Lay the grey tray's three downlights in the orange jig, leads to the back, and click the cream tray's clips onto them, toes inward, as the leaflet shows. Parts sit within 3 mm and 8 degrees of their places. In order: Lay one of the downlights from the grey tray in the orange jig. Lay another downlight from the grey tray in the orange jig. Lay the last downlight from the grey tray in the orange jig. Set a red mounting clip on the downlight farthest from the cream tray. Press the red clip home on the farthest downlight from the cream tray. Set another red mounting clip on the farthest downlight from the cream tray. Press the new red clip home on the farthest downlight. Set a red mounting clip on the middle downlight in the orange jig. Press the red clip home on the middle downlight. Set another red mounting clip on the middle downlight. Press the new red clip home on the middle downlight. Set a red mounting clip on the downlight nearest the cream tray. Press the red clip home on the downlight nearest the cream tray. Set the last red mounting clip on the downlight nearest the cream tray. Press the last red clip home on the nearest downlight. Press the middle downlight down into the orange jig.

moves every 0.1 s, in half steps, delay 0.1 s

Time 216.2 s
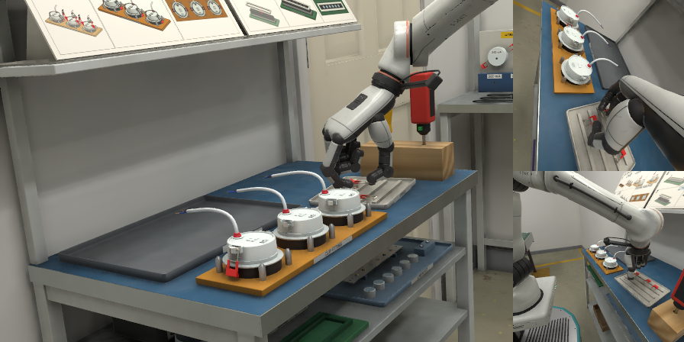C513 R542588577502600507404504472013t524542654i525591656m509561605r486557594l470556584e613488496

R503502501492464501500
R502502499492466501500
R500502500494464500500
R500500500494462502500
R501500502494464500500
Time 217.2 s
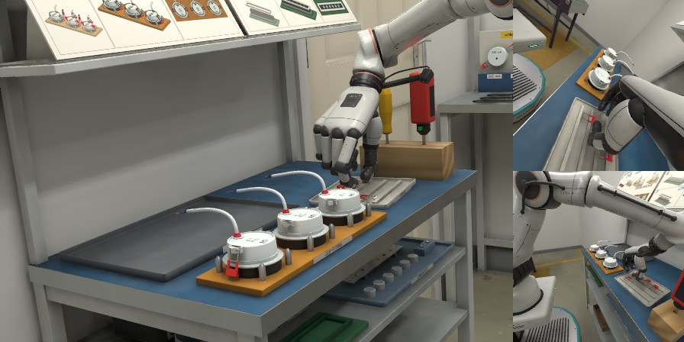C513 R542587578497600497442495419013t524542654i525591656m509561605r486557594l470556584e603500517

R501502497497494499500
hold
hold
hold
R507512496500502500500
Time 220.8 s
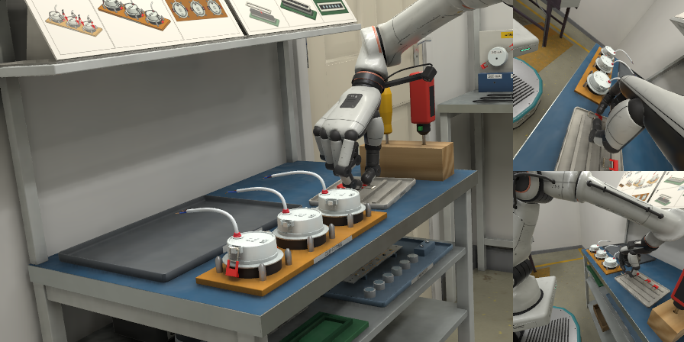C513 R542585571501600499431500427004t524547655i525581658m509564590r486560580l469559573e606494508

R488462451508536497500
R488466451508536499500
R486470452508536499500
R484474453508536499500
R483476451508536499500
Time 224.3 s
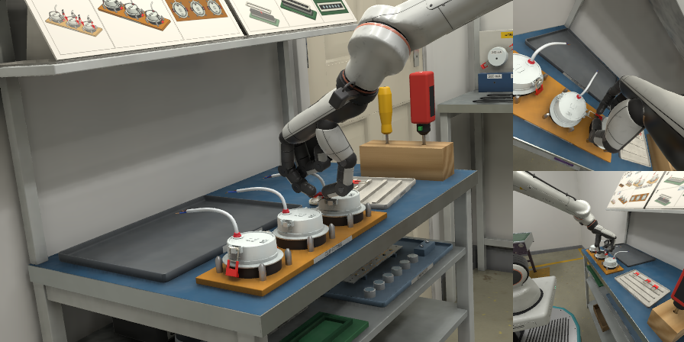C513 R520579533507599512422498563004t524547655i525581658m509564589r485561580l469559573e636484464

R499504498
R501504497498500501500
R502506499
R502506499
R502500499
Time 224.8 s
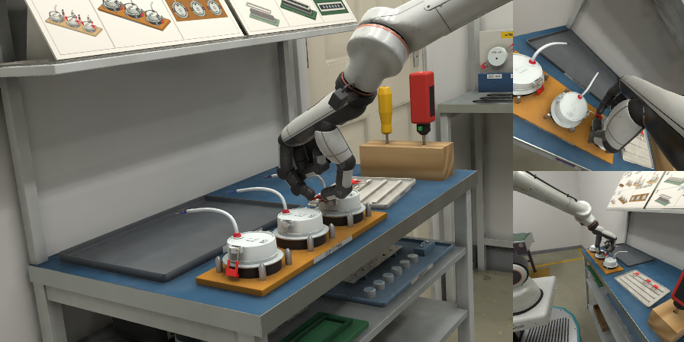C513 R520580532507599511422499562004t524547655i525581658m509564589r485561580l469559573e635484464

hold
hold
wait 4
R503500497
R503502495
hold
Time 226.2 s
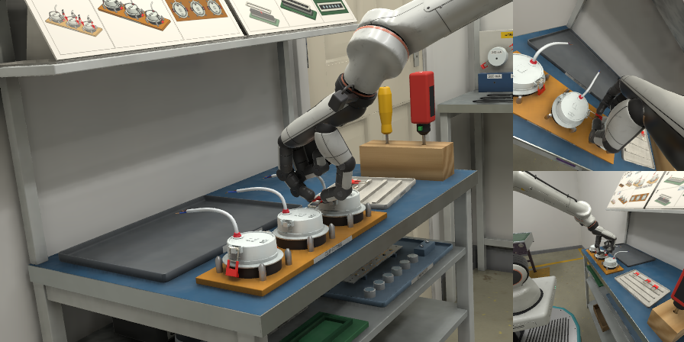C513 R519581532507599511422498562004t524547655i525581658m509564589r485561580l469559573e635484464

R504504499
R502504499
R502506499
hold
hold
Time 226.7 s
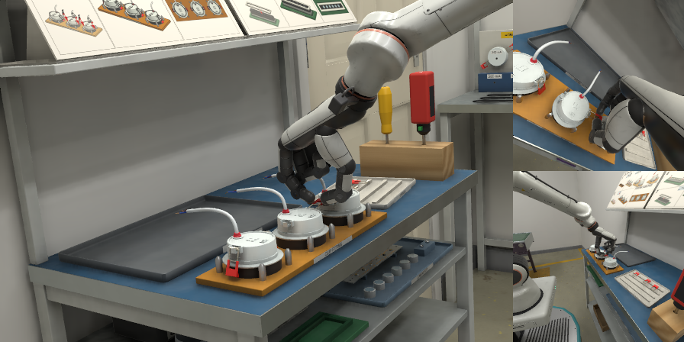C513 R520582532507599511422498562004t524547655i525581658m509564589r485561580l469559573e635484464

hold
R501502497
R501504497
R502506499
hold
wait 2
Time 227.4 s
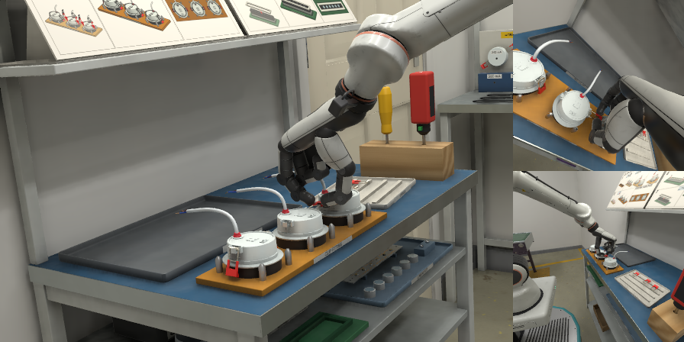C513 R519583532507599511422498562004t524547655i525581658m509564589r485561580l469559573e634484465

R501502497
R501504497t501506497i501495497
Rt500502499i500498499
Rt500499500i500501500
Rt500498500
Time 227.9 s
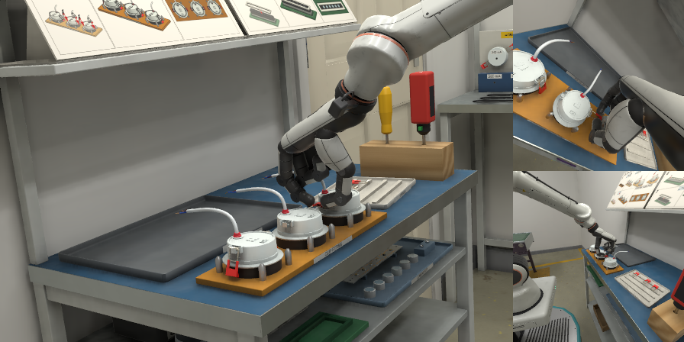C513 R519583532507599511422498562004t524547655i525582658m509564589r485561580l469559573e634484465

Rt500497500i500503500
Rt500495500i499508500m500499505r500499502l500499502
Ri499508499m500498510r500497508l500500505
Rt500499500i499505499m500498511r500498505l501498505
Rm500500508r501496506l502496505
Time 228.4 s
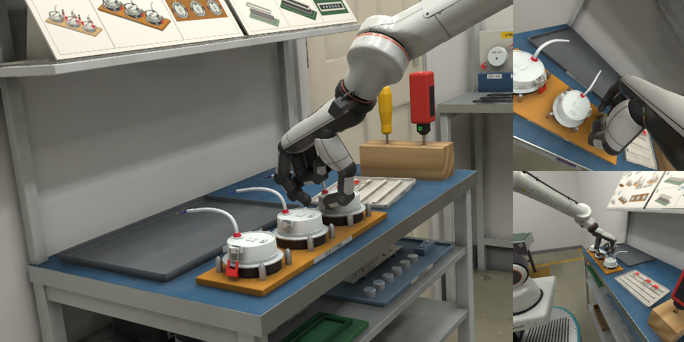C513 R519583532507599511422498562012t524542655i525590657m509562597r485559585l468559576e634484465

Rm499500505r501497505l501497505
Rl501499506
Ri500499500m500500502r500500503
Rm500500502
Rr499501502
hold
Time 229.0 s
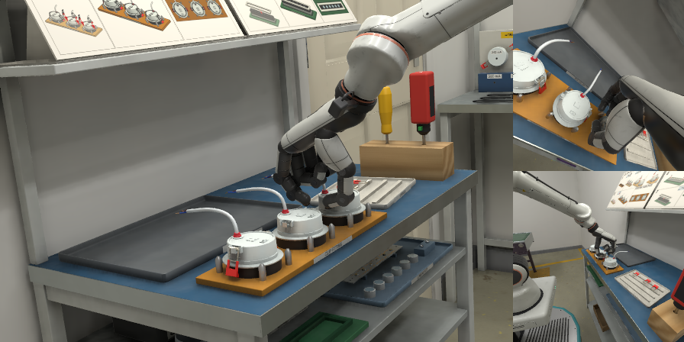C513 R519583532507599511422498562011t524543655i524591657m509561605r486556592l470555584e634484465

R503500497
R504498488501498504500r500501501
R507494477503498509500
R509492470504498513500
R510494467504500513500
R507500477503500509500
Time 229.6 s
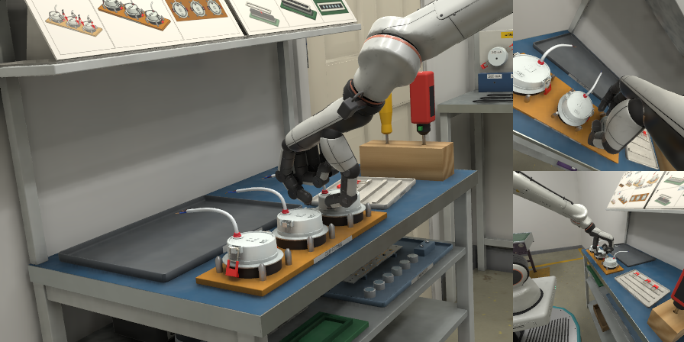C513 R520582528501599513421493561011t524543655i524591657m509561605r486557594l470555585e640485463

R504506486
R503508495
R503510497
R503508497
R501508497
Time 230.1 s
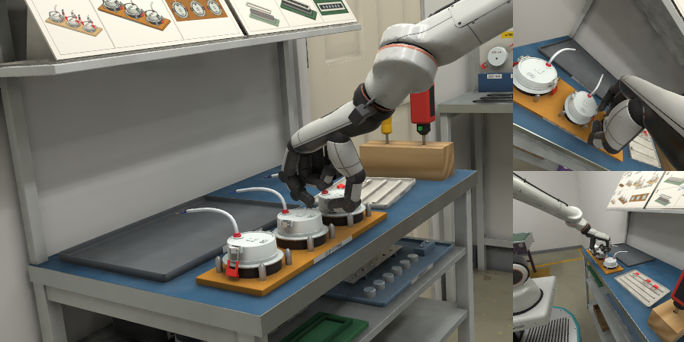C513 R520583525497599515422488561011t524543655i525591657m509561605r486557594l470555585e643486462

hold
hold
R504506499500500500500
hold
hold
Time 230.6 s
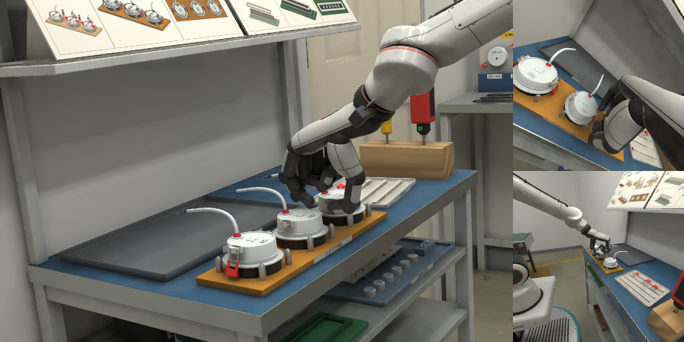C513 R520583525496599515422488561011t524543655i525590656m509561605r486557594l470555585e643485462

R504498499
R504490499t500499500i500501501
R501478502499494498500
R496472508500486494500
R494476513502478489500
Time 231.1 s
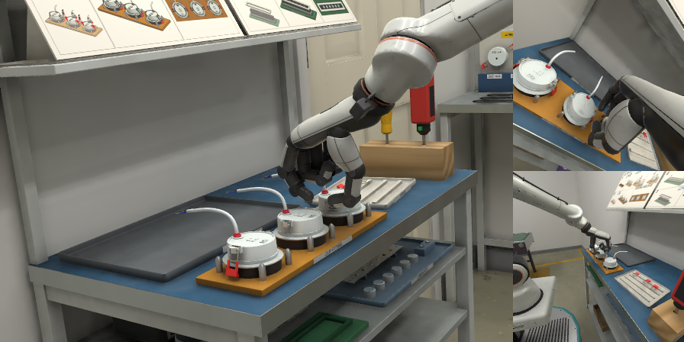C513 R520580526497599515420489558013t524542655i525591657m509561605r486557594l470555585e644486461

R491484518502472487500
R490488520501468485500
R489488523499466485500
R492488526499464485500
R496488531498464488500
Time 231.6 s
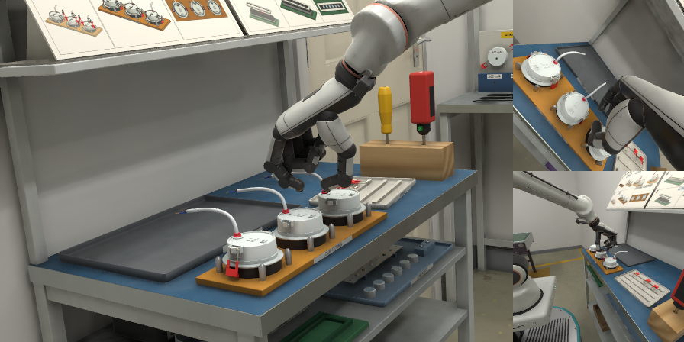C513 R517575531506599515406501533013t524542655i525591657m509561605r486557594l470555585e636484463

R499486536497466492500
R502486544496466495500
R507484552496464495500
R510486556495464497500
R514486561496462499500
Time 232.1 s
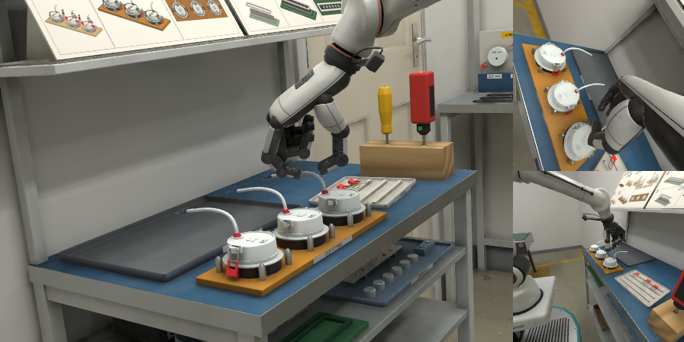C513 R517571542508599515400508500013t524542655i525591657m509561605r486557594l470555585e625483469

R515486564496462501500
R515490564496464501500
R518496566496464501500
R517506564494464502500
R519516561495464504500
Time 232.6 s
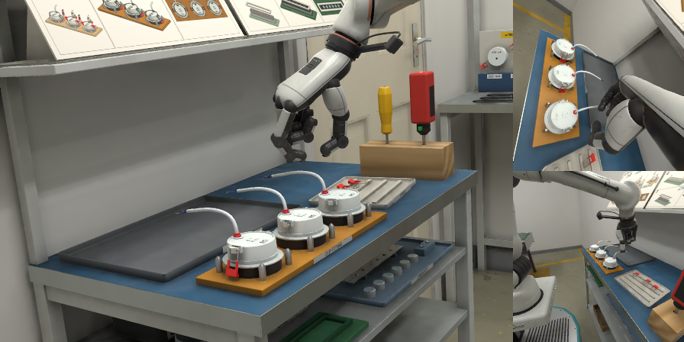C513 R520568559500599512407504465013t524542655i525591657m509561605r486557594l470555585e614485483

R517526557497464503500
R517532556496464501500
R515542552496464501500
R515552550496464501500
R515558545496466501500
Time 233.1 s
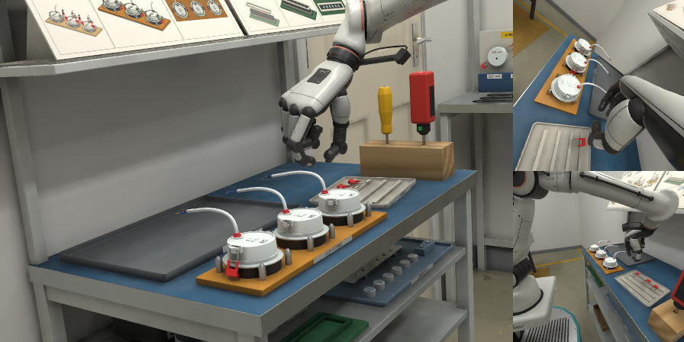C513 R523575575492599507424498435013t524542655i525591657m509561605r486557594l470555585e604492503

R513560540496468501500
R510548528499476503500
R507536521500482500500
R505516509500492500500
hold
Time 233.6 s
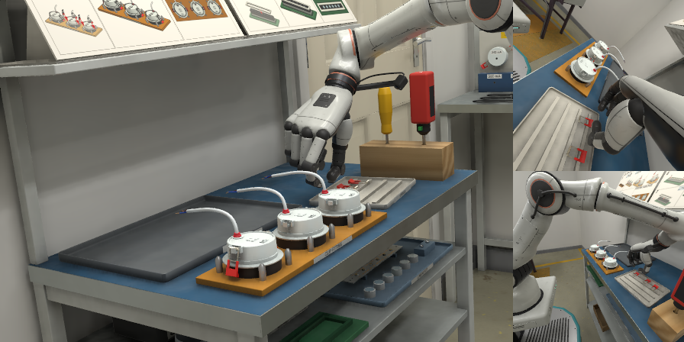C513 R526587584488599502442495419013t524542655i525591657m509561605r486557594l470555585e598503520

hold
hold
R501502497
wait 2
R501502496
hold
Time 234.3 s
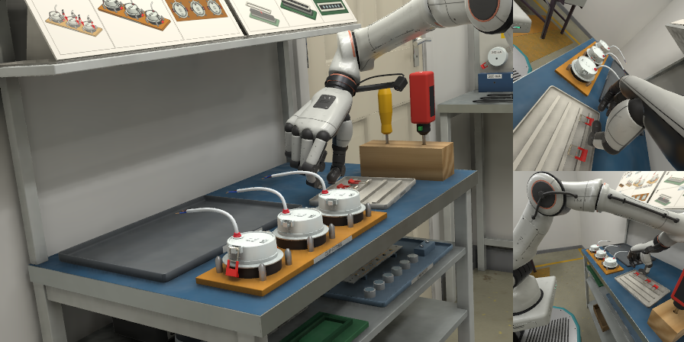C513 R526587584488599502441495419013t524542655i525591657m509561605r486557594l470555585e598504520

hold
hold
R506504500499496496500
R509510501496494493500
R509516501492492490500
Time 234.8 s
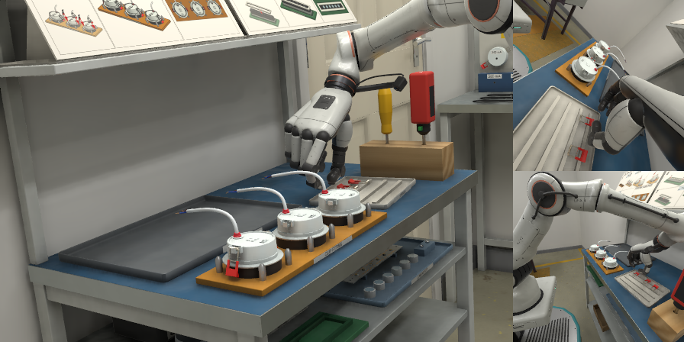C513 R526587583489599502442495419013t524542655i525591657m509561605r486557594l470555585e597504521

R511518501492490488500
R509520501495494491500
R506520500
R504518499499500498500
R501512497
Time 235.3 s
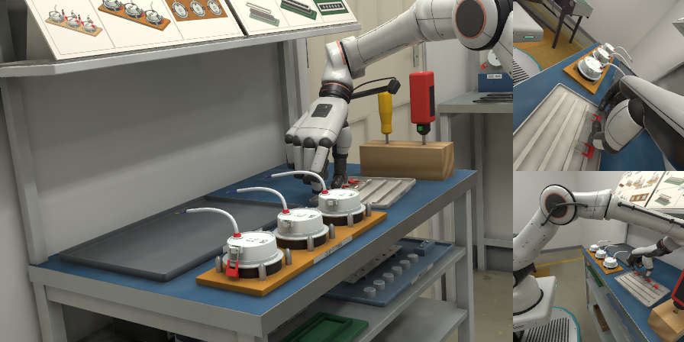C513 R528593584497600496446495416013t524542655i525591657m509561605r486557594l470555585e594510526

R501506497
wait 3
R503502497t500503500i500497499
Rt500505500i500494500
R501502497
Ri501495500
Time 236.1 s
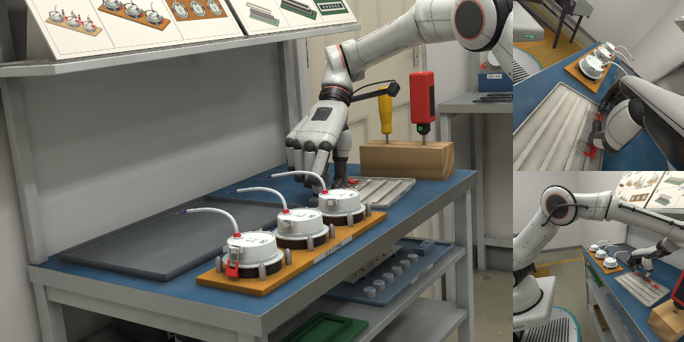C513 R528593584497600496447495416008t524545654i525589657m509561605r486557594l470555585e594510526

Rt500502500i501494499
Ri501495500
Rt500503500i500495500
Rt500500499i500499499
Rt500502499i500498498m500500496r500500496l500501497
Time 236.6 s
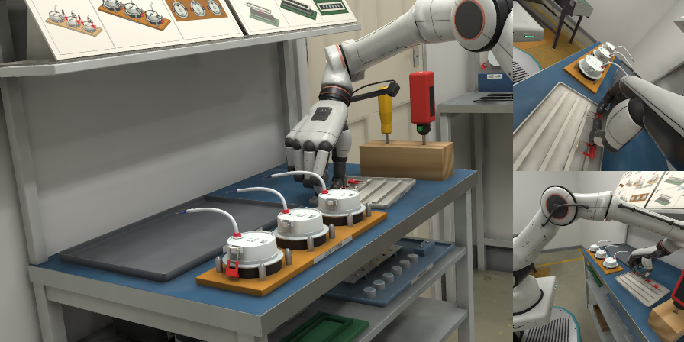C513 R528593584497600496447495416002t524548655i526582658m509561605r486557594l470555585e594510526

Rl501500496
Rt500503499i500496498m500500495r500500496l501501496
Rm500500495r500500496l501501496
Ri501496499r500500496
Rm500500496r500501497l500501497
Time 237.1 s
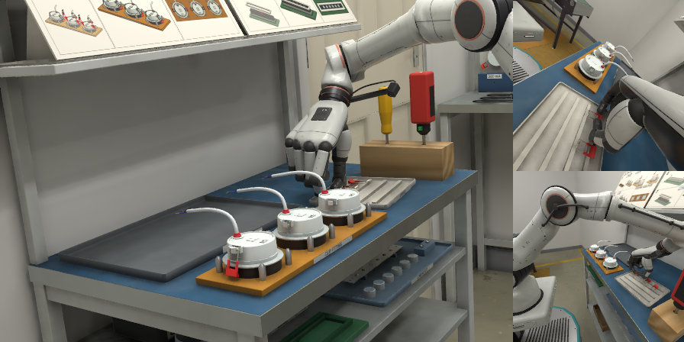C513 R528593584497600496447495416003t524548654i526582657m509562598r486557587l470557579e594510526

R503500497t501504499i501495498m500501497r500501498
R503490495t501507498i501493497m500501497r500501497l500501498
R502480493502502499500m500501497r500501497l500501497
R501470485508510497500t500508497i501493497m500501496r500501497l500501497
R500464475513516496500r499501497
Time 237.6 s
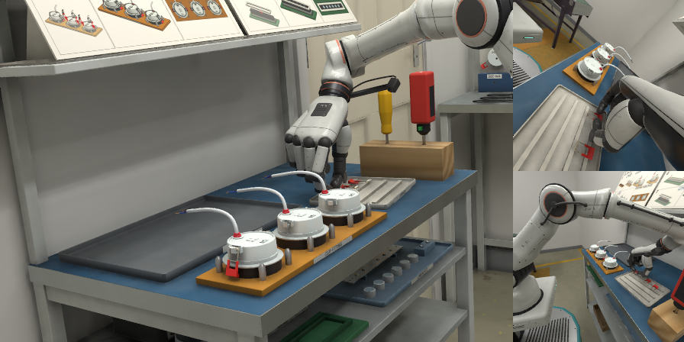C513 R528589583498600498444498417003t525548655i526582657m509563592r486558582l469559574e595507523

R496454463518522496500m500501497r499502498l500501498
R496446457522526497500
R497444454524528496500i501492496r500502498
R497444454525528498500
R495450453525526498500
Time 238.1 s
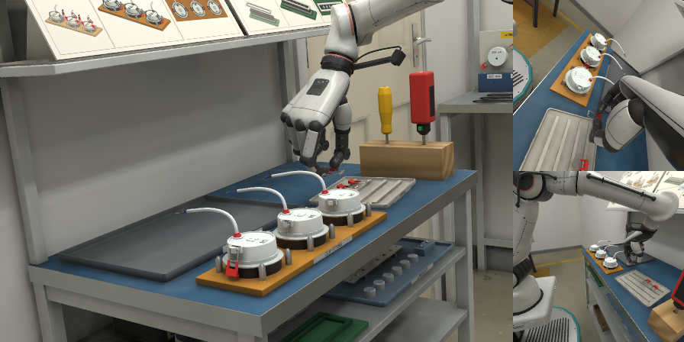C513 R527576573505598518426516435004t524548655i525582657m509564589r486561579l469560572e604491500

R492454452525526498500
R488460451527526497500
R485464450527524497500
R485470448528524497500
R485474448528522497500
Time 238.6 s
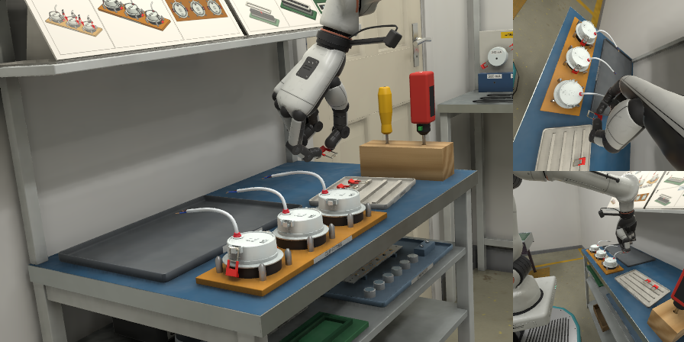C513 R525566563515592537415531458004t524548655i525582657m509564589r486561579l469560572e612485483

R482478447528520497500
R482482447529520499500
R479486444531520498500
R479490444531520498500
R480494448531520498500
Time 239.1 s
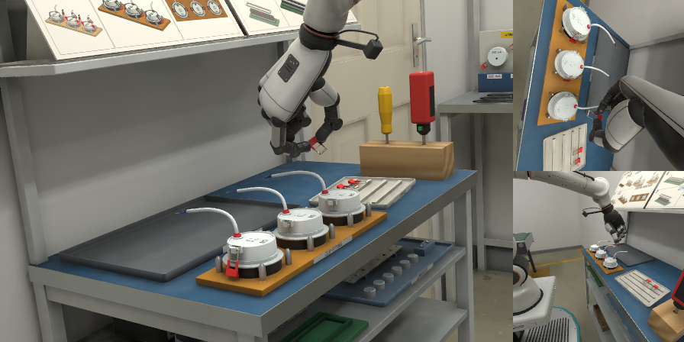C513 R520560551528577557410542486004t524548655i525582657m509564589r486561579l469560572e622483471

R480496448532520500500
R480500448530518502500
R482506447531518504500
R483510449532518506500
R483514451532518508500
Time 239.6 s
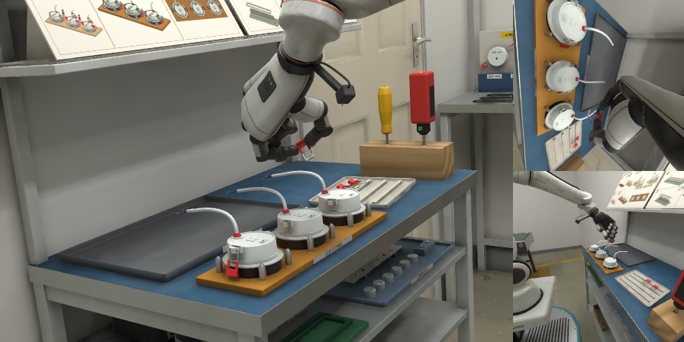C513 R514559538539559571410540516004t524548655i525582657m509564589r486561579l469560572e621483470

R486518452530516509500
R486522452531516511500
R486526452530516513500
R487530454530516513500
R489532455530516515500
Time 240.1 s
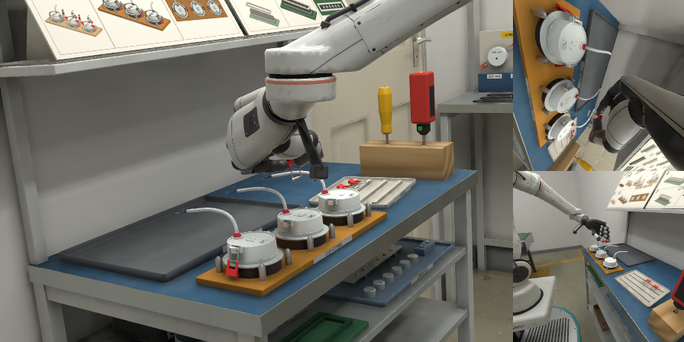C513 R509562525544542579410521538004t524548655i525582657m509564589r486561579l469560572e610484469

R492534456530514515500
R493532460530512513500
R492532465527512512500
R495534474520508508500
R500534487511506502500
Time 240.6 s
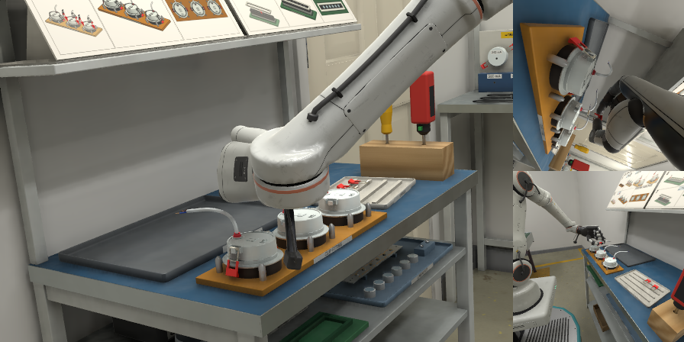C513 R506569515547527584413496550004t524548655i525582657m509564589r486561579l469560572e593489463

R503522497
hold
hold
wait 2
R504500501
hold
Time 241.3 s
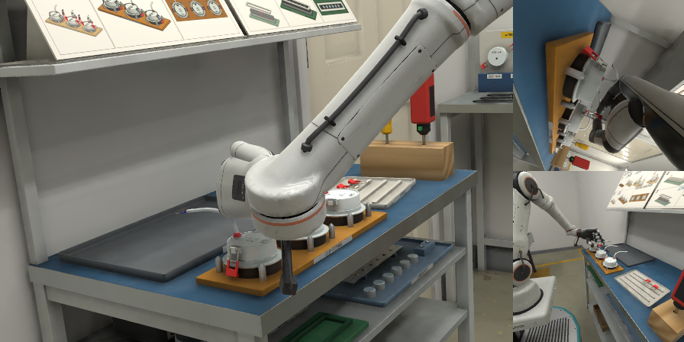C513 R506573514549525584414494551004t524548655i525582657m509564589r486561579l469560572e587492461

R504500501
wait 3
R503502501501500502500
R503504501501500504500
R504506499
R504506499501500502500
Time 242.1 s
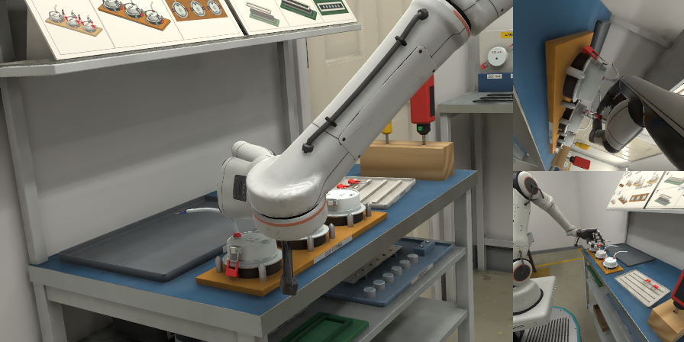C513 R506573514548525584415493551004t524548655i525582657m509564589r486561579l469560572e587492461

R502506499
R502506499
R502504499
R504504499
R504504499
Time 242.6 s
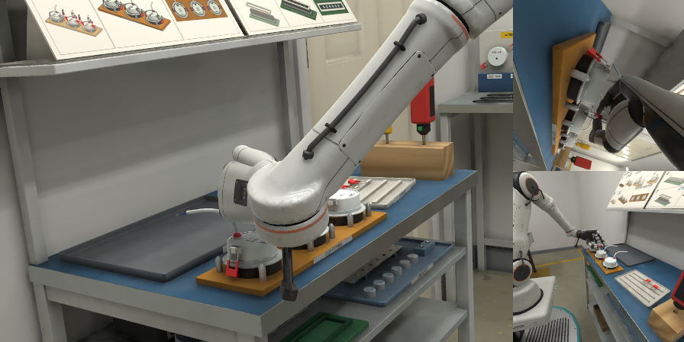C513 R506574514548525584415492551004t524548655i525582657m509564589r486561579l469560572e586492461

R502504499
R502504499
R502500499
hold
hold
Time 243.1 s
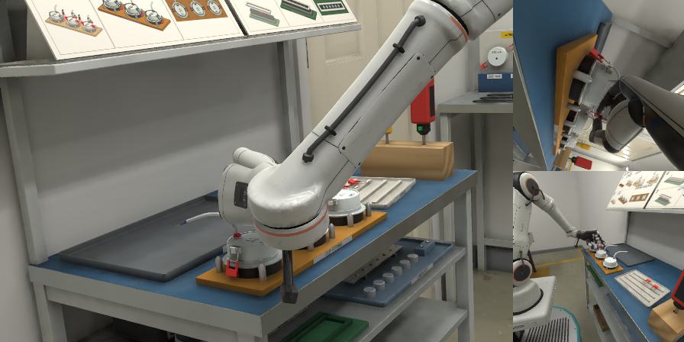C513 R506575514548525584415493551004t524548655i525582657m509564589r486561579l469560572e585492461

R504500501
hold
hold
Rt501507497i501493497
Rt501503499i501497499
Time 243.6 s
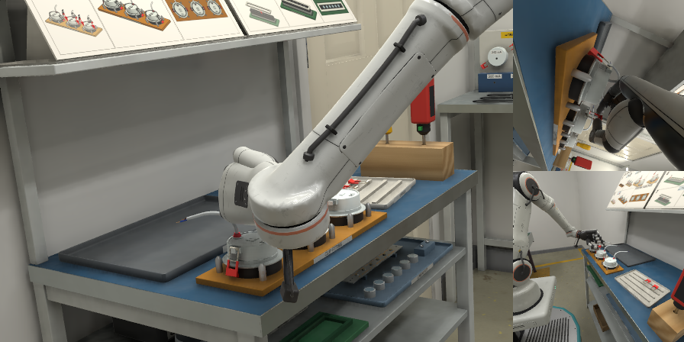C513 R506575514548525584415492551004t524548655i525582657m509564589r486561579l469560572e586492461

Rt500499500i500501500
hold
Rt500498500i500502500
Rt500497500i500503500
Rt500495500i499504500
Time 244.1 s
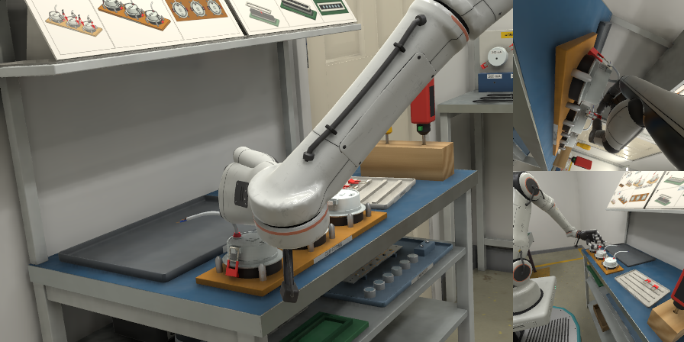C513 R506575514548525584415492551006t524546655i526584657m509564589r486561579l469560572e586492461

Ri499506500m500498507r500498506l501497504
Rt500499500m500499508r500498505l500498504
Ri500503499m500500508r500497509l501497507
Rm500500508l501499504
Rm500499507r500500505
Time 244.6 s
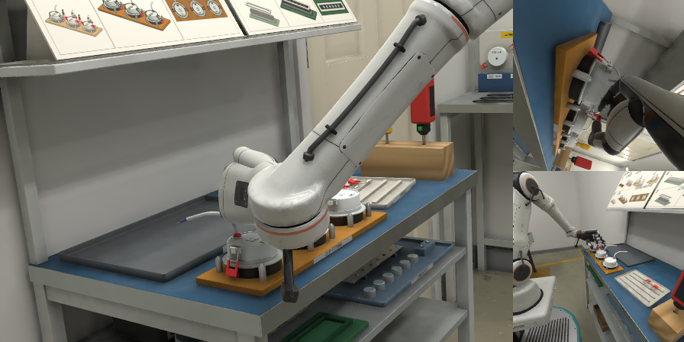C513 R506575514548525584415492551012t524543655i525590657m509563597r486558586l469557577e586492461

Rt500499500m500500503r500500503l500500502
R502500499495500504500t500498500i499501500m500500503r500500503l500500502
R502500499490500508500r500500503l500500502
R504498501480500511500i500501500r500500502l501500502
R505498503475498515500l501500502
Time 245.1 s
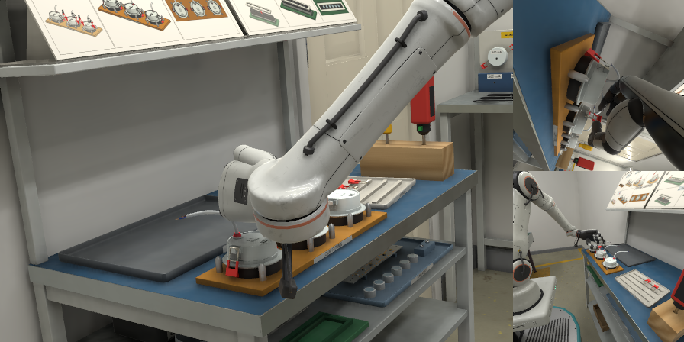C513 R506575514548529583415492552014t524542655i524592657m509562605r486557593l469556582e587491461

R505496503470498518500l501500502
R505498503468498519500l500499502
R505498503467498520500
R507498502467500520500
R508498504467500522500
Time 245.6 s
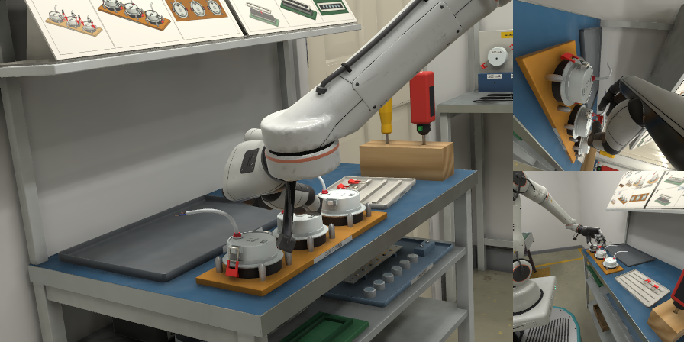C513 R506577514539560570415493553014t524541655i525592657m509562605r486557594l469555585e604485467

R506498504467498522500
R506500504467498520500
R506498504467498520500
R506500506469500521500
R508500506469500521500
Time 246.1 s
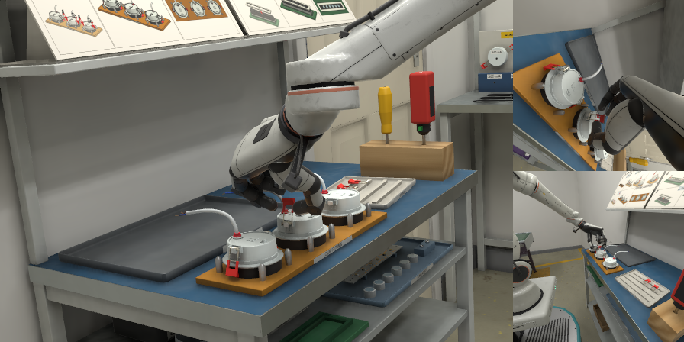C513 R506578514527582551416494554014t524541655i525592657m509562605r486557594l469555585e616483469

R508502506469498521500
R508502506469498521500
R508502506468498519500
R508502506470498518500
R506500506476500517500
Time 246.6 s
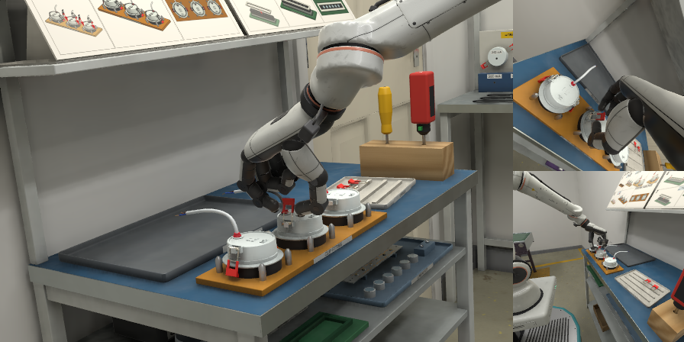C513 R507579514510596525416495555014t524541655i525592657m509562605r486557594l469555585e629483469

R506502504483500512500
R503502503490500508500
hold
hold
hold
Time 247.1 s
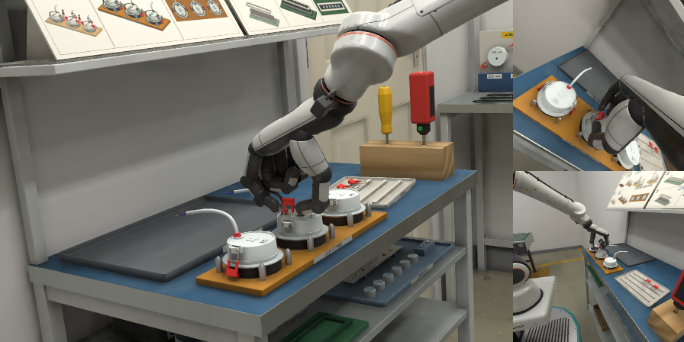C513 R506580514501599511417495555014t524541655i525592657m509562605r486557594l469555585e633484467

hold
hold
R503500497
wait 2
R504494499500498500500
R506488500t500503500i500497500
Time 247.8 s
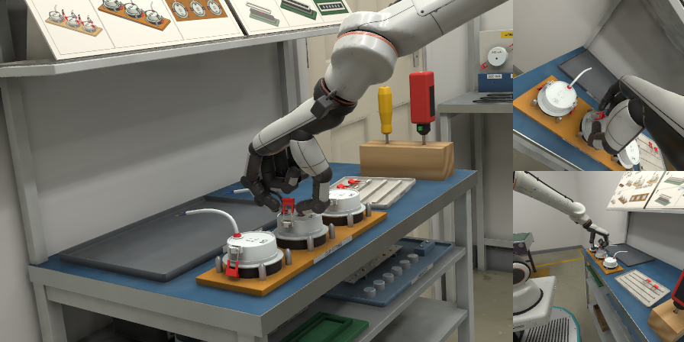C513 R507580514501599511417495555014t524541655i525592657m509562605r486557594l469555585e633484467

R504488501500498500500t500505500i500495500
Ri500495500
Rt500503500i500495500
Rt500502500i500495500
Rt500502500i501495500
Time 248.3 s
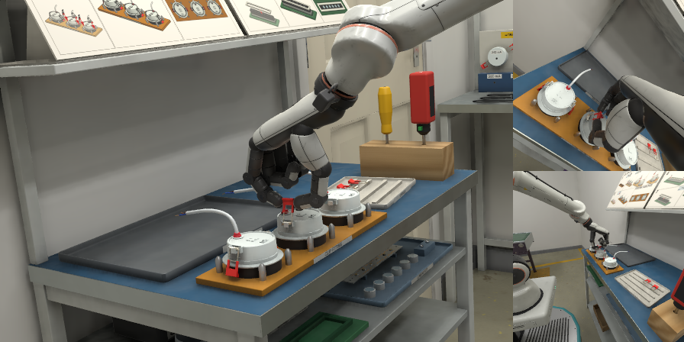C513 R507578514501599511416495554006t524546655i525586657m509562605r486557594l469555585e634484467

Rt500499499i500499499
Ri500499499m500500499r500500499l501501499
Rm500500498r500500498l501501498
Rt500501500i500498500
Rm500500498r500500498
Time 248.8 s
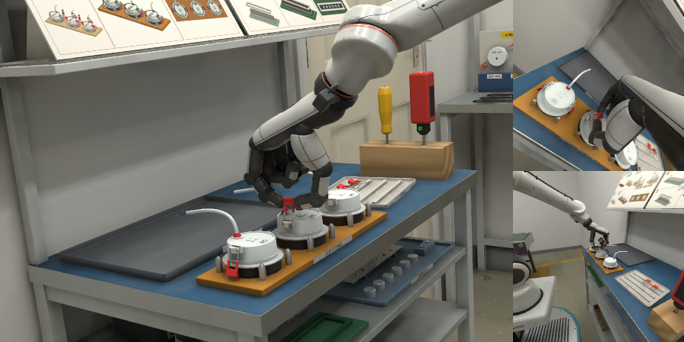C513 R507578514501599511416495554006t524545654i525584657m509562604r486557592l470556583e634484467

Rl500500499
hold
hold
R497500491
R491498480
R487500475
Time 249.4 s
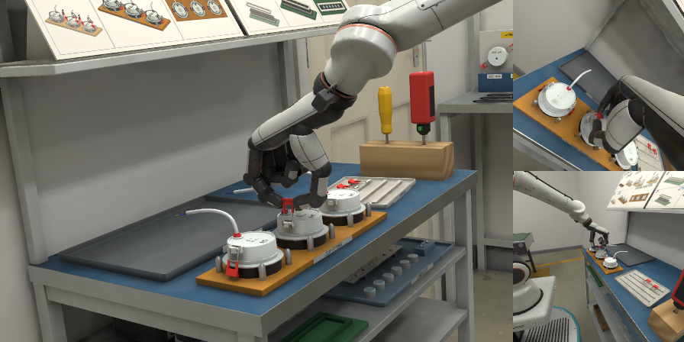C513 R506578513501599511416495554006t524545655i525583657m509562602r486557591l470556582e634484467

R487504475
R488510477
R489514479
R492518482
R495518485
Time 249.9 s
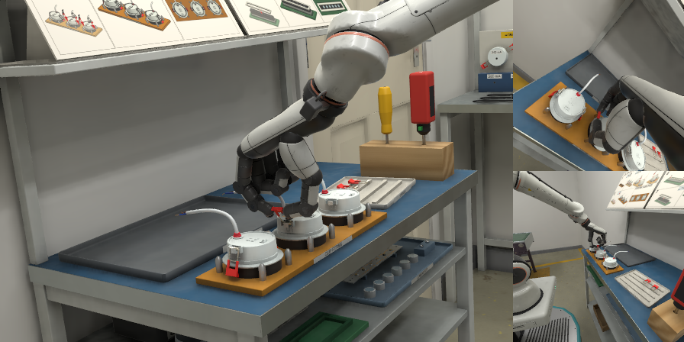C513 R502579507501599511416495554006t524545655i525583657m509562602r486557591l470556582e631483468

R499514490i500499500
R501506496t500499500i500501500
Rt500498500i500502500
Rt500497500i500502500
Rt500497500i499503500
